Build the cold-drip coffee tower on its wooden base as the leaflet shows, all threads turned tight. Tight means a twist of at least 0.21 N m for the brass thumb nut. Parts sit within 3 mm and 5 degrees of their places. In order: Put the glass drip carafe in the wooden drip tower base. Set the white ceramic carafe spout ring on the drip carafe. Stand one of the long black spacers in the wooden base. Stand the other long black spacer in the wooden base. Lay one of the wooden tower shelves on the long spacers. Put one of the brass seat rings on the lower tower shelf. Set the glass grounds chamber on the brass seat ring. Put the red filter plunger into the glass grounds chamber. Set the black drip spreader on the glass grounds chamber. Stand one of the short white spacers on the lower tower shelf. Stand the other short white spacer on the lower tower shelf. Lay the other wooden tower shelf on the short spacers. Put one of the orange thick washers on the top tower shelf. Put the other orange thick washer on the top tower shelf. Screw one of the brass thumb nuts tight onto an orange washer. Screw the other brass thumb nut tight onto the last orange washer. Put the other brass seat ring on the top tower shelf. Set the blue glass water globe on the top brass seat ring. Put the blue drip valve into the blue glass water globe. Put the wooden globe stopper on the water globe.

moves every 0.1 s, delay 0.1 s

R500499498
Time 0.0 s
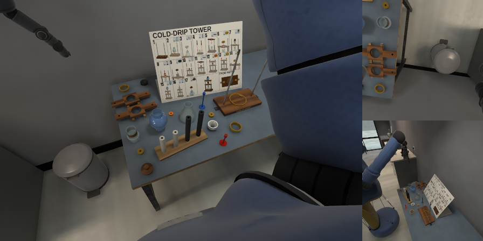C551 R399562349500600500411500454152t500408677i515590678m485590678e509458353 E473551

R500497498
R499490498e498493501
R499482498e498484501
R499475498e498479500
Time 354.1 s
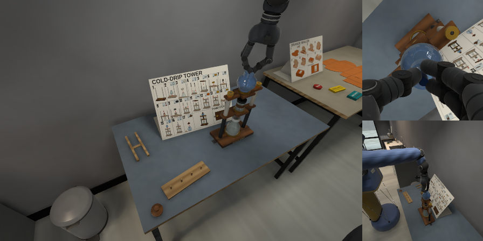C543 R580583419497600506405495529001t500487677i515506676m485516679e644482325 E490543

Rt500497500i500503500m500503500
Rt500496499i500505500m500504499
Rt500492500i500511501m500508499
Ri500512502m500505500
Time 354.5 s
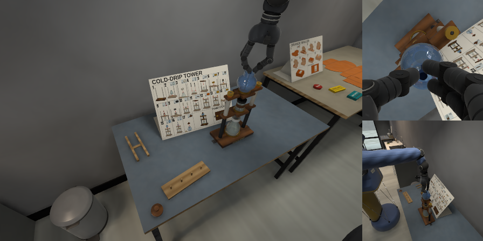C543 R580583419497600506405495529010t500482676i515511676m485520678e644482325 E490543

Rm500502500
Ri500506501
Rt500499500
hold
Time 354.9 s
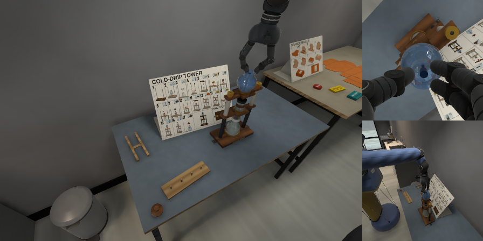C543 R580583419497600506405495529021t500477677i515521678m485522678e644482325 E490543

R499498499i500501500
hold
hold
R499496498
R499493498e498497499
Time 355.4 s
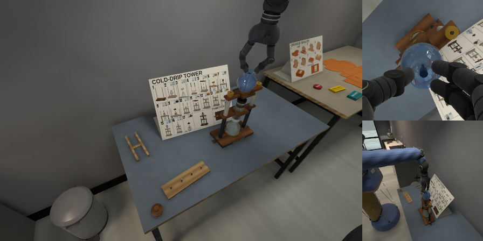C543 R580583419497600505405495529022t500477677i515522678m485522678e644482324 E490543

R499492499
hold
hold
hold
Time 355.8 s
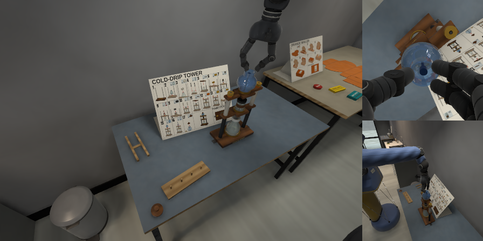C543 R580581419497600506405495529022t500477677i515522678m485522678e644480324 E490543

hold
R495494494t500497500i500503500m500502500
R490492489
R483501482
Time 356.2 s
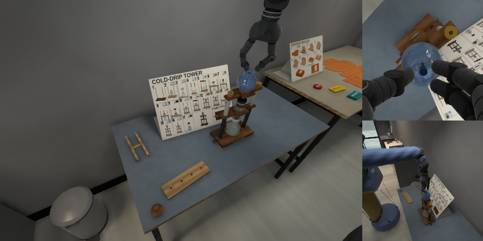C543 R579580418497600506405495529024t500476677i515523678m485523678e644480323 E490543

R477513475
R470524468499500499500e502508505
R466531463e500508507
R463533462e500510509
